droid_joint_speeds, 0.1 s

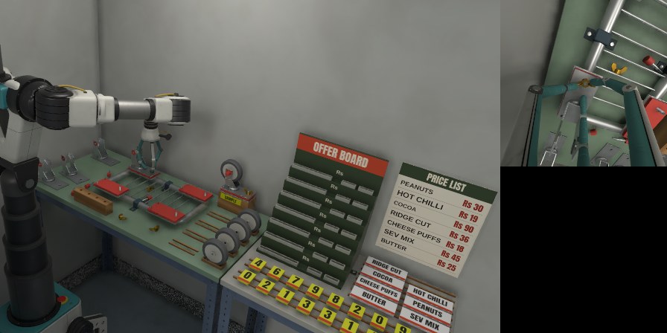R joints 86 32 -106 80 -91 71 57, 563 -100 65, 0 0 -100, -99 14 0, 28, tips 0 -18 199, 23 8 200, -16 9 199. Torso joints 421. Base. Camera -736 -1220 981, 81 38 -45, 49 -86 13

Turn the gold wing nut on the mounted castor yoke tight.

[-0.01, 0.01, 0.01, 0.00, 0.00, 0.01, -1.52, 0.79, 0.000, 0.000, 0.000, -0.011, -0.005, -0.005, 0.000, 0.000, 0.000, 0.000, 0.000, 0.000, 0.00]
